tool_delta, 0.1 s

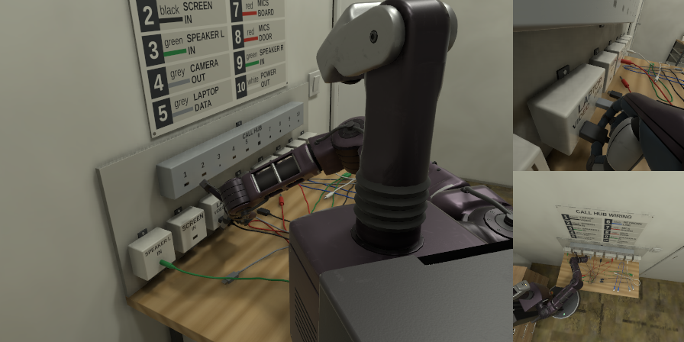R -100 503 842, -48 84 26, 52 3 86, 10, tips 11 24 91, 14 55 92, 5 38 53, -9 36 47, -18 35 43. Base. Camera 1422, -2 40 92, 100 5 0

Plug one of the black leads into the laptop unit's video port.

R499500500500500500512t499490501i498511499m500500502r500500501l501499501 B500500500
